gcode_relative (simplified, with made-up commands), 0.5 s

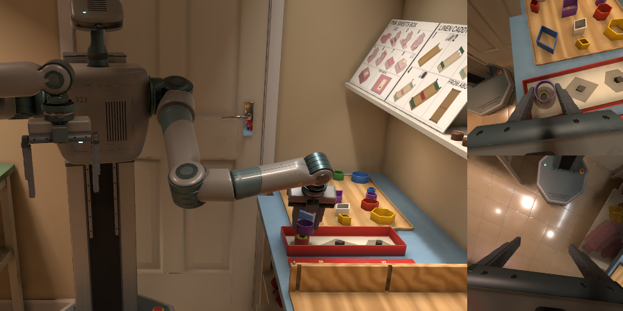R 510 -116 274, 0 0 -100, 0 100 0, 128. L 437 559 69, -48 18 -86, 35 94 0, 54. Base. Camera 1619 -95 694, -90 32 -30, 32 95 4

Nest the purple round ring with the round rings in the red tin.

T2 G91 G1 X4.0 Y-4.9 Z-0.8 A0.0 B-0.3 C0.3 S44.7
